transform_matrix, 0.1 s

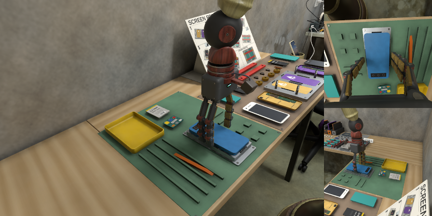R 538 177 42, 0 0 -100, 46 89 0, 88. Camera 479 691 437, 34 -78 -52, -93 -35 -9
matrix: -0.887 0.461 0.001 0.538 0.461 0.887 -0.004 0.177 -0.003 -0.003 -1.000 0.042; gripper: 0.088

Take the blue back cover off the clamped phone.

matrix: -0.883 0.469 0.006 0.537 0.469 0.883 0.005 0.178 -0.002 0.007 -1.000 0.042; gripper: 0.066
